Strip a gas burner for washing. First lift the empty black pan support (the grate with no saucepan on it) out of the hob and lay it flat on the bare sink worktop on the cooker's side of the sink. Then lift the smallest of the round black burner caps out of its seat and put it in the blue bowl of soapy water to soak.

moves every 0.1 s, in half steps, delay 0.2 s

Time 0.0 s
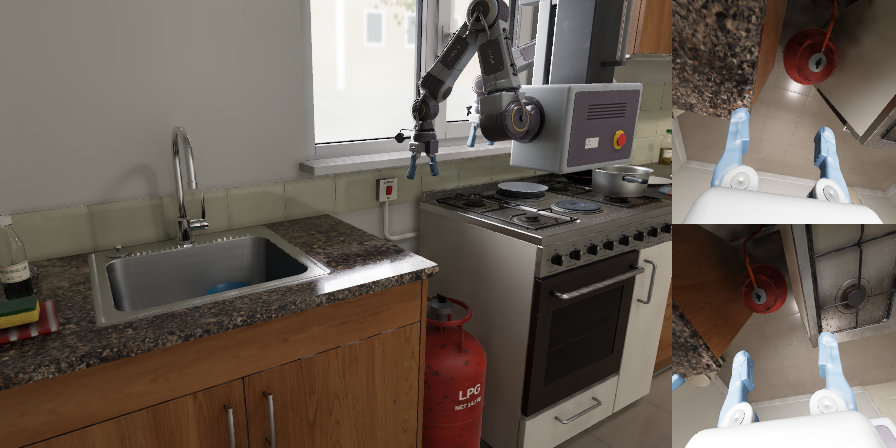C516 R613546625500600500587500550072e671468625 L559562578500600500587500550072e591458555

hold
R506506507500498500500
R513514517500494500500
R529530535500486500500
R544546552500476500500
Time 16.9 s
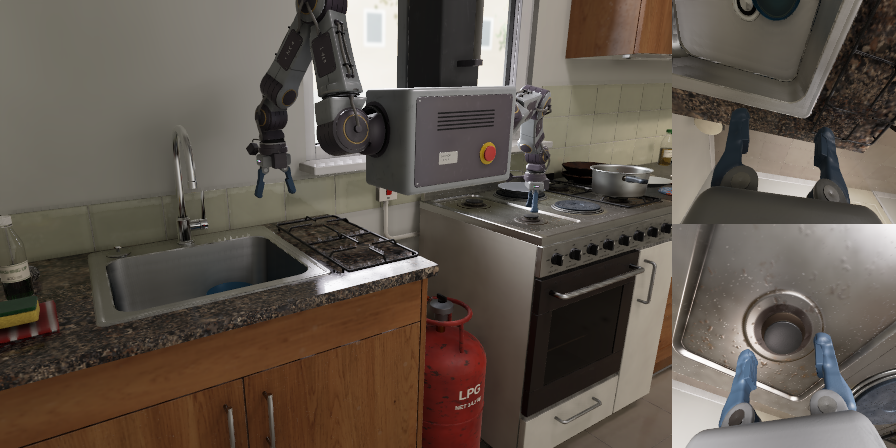C516 R666605640500600499517500598063e640512596 L460562527500600500587500550072e492458505

R500518500
R500510500
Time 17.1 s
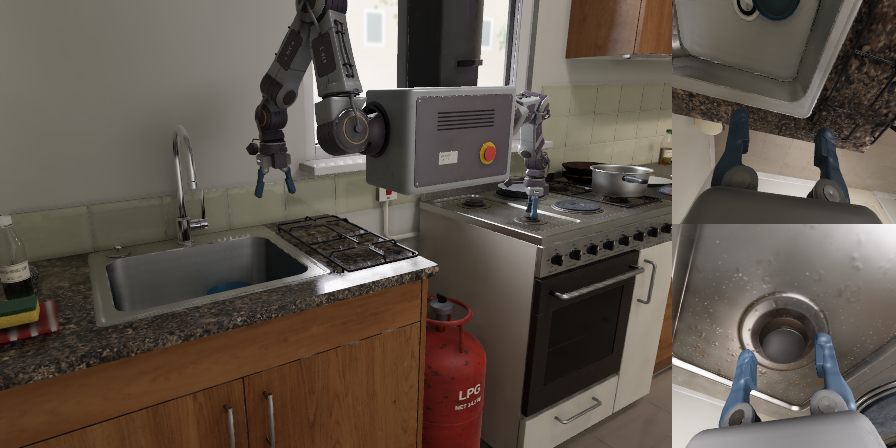C516 R666609640500600499517500598063e639515597 L460562527500600500587500550072e492458505

hold
hold
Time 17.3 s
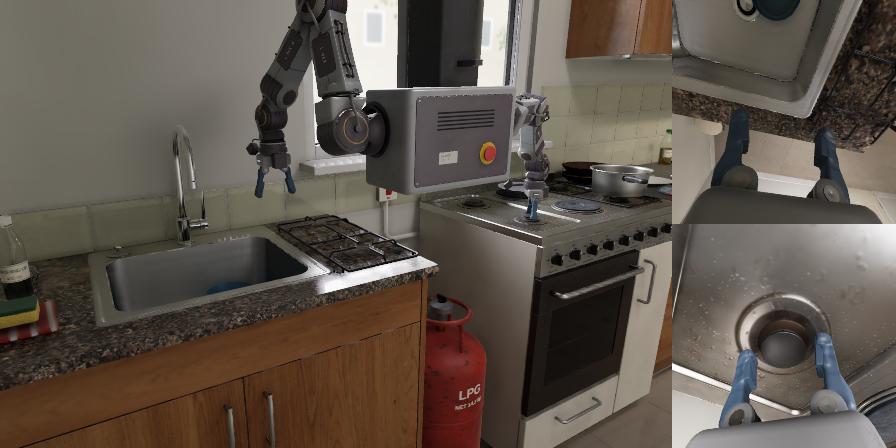C516 R666610640501600500517500598063e639517597 L460562527500600500587500550072e492458505

hold
hold
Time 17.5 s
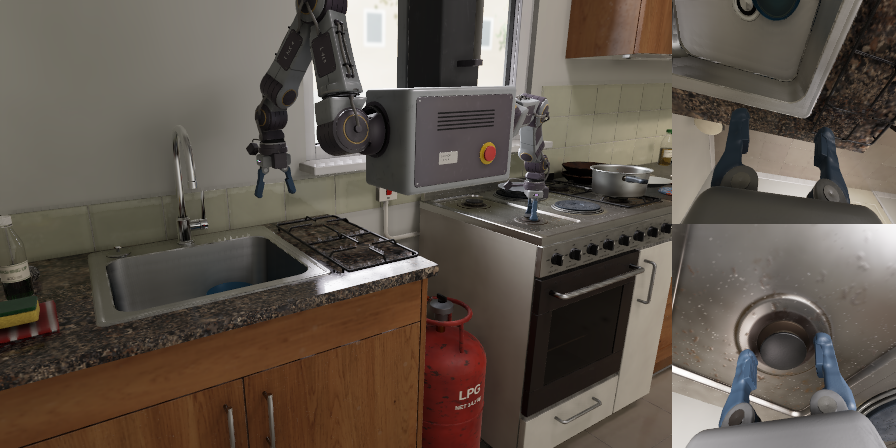C516 R666611640500600500517500598063e639517597 L460562527500600500587500550072e492458505

R500500500500500500460
R500500500500500500460
R500500500500500500460
hold
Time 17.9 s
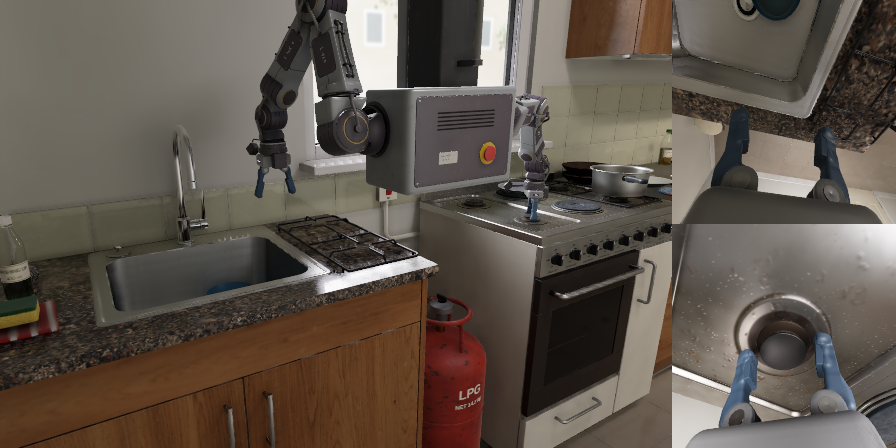C516 R666611640500600500517500598063e639517597 L460562527500600500587500550072e492458505

R500500500500500500460
R500500500500500500460
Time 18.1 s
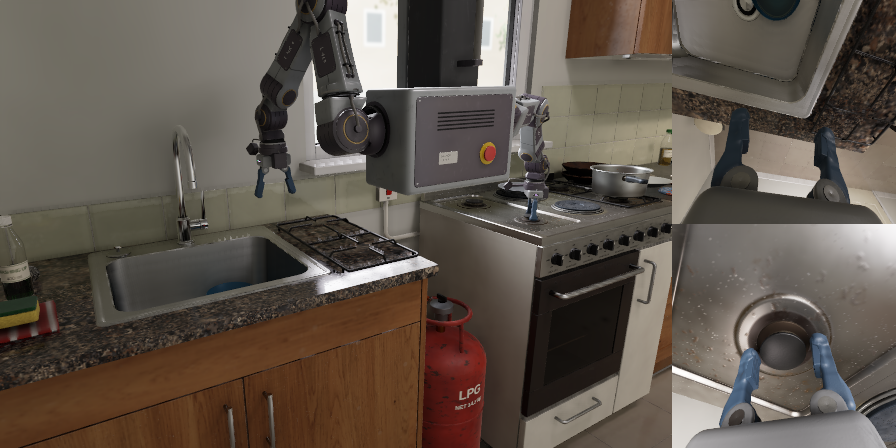C516 R666611640500600500517500598052e639517597 L460562527500600500587500550072e492458505

R500500500500500500490
R500500500500500500490
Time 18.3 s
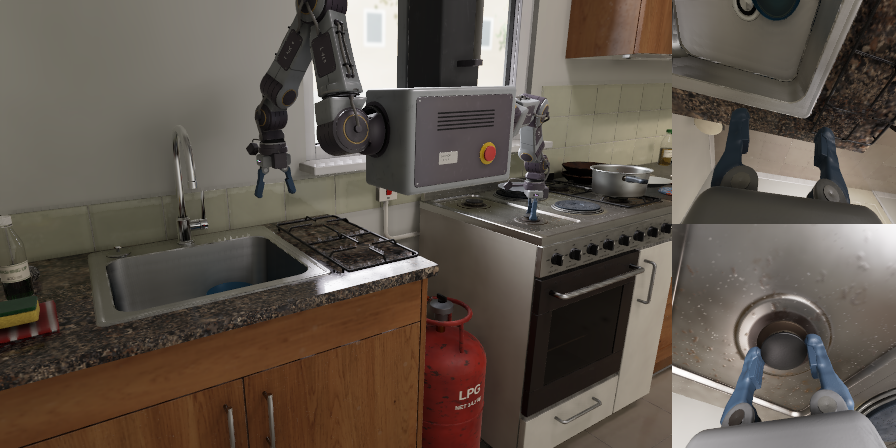C516 R666611640500600500517500598045e639517597 L460562527500600500587500550072e492458505

R500500500500500500490
hold
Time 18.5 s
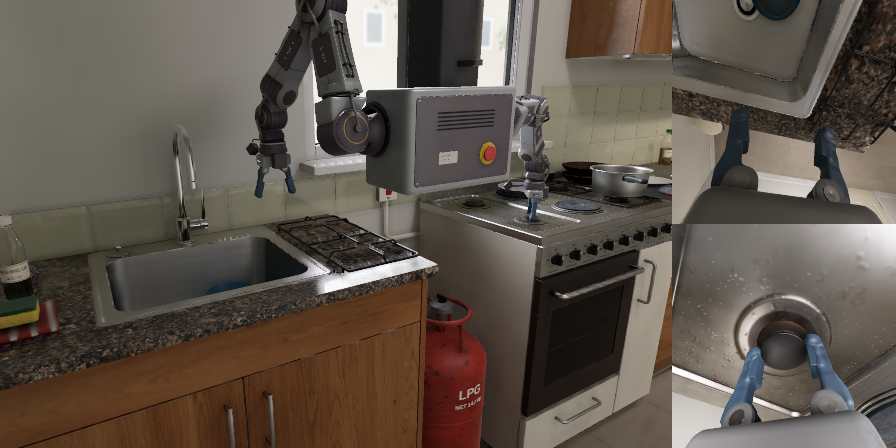C516 R666611640500600500517500598044e639517597 L460562527500600500587500550072e492458505

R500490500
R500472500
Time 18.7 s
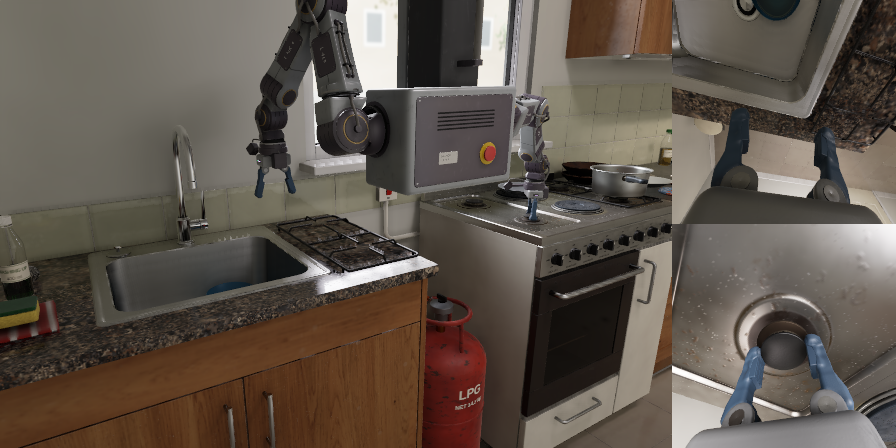C516 R666611640500600500517500598044e639517597 L460562527500600500587500550072e492458505

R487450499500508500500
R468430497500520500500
